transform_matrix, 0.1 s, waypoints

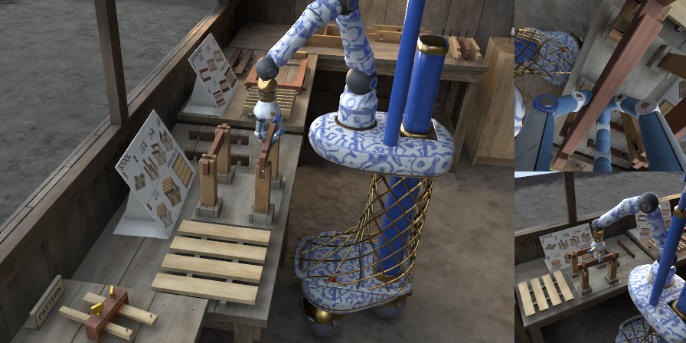R 362 270 1000, -4 0 -100, 100 -3 -4, 11, tips 0 -20 145, 6 8 141, -5 9 141. Base. Camera 170 1790 1816, 12 -84 -53, -99 -16 3
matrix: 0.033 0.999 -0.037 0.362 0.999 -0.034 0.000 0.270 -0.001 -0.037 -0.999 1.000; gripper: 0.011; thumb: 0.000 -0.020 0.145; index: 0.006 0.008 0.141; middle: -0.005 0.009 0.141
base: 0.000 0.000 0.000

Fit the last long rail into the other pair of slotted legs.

matrix: 0.022 0.999 -0.030 0.362 1.000 -0.022 0.003 0.270 0.002 -0.030 -1.000 0.975; gripper: 0.000; thumb: 0.000 0.003 0.133; index: -0.010 -0.006 0.127; middle: 0.011 -0.006 0.127
base: -0.001 -0.001 0.000
